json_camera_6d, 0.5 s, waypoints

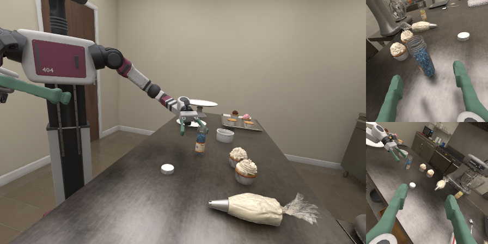R -277 -57 376, 87 27 41, 40 8 -91, 76. L 52 43 768, 24 67 -70, -96 4 -29, 100. Camera 318, 10 -96 -27
{"right": {"position": [-0.277, -0.057, 0.376], "rotation": [0.278, -0.960, 0.039, 0.404, 0.080, -0.911], "gripper": 0.076}, "left": {"position": [0.052, 0.043, 0.768], "rotation": [0.166, -0.738, -0.654, -0.957, 0.040, -0.287], "gripper": 0.100}}

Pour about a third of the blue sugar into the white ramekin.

{"right": {"position": [-0.278, -0.057, 0.376], "rotation": [0.278, -0.960, 0.040, 0.405, 0.079, -0.911], "gripper": 0.076}, "left": {"position": [0.056, 0.052, 0.760], "rotation": [0.237, -0.761, -0.604, -0.926, 0.010, -0.376], "gripper": 0.100}}
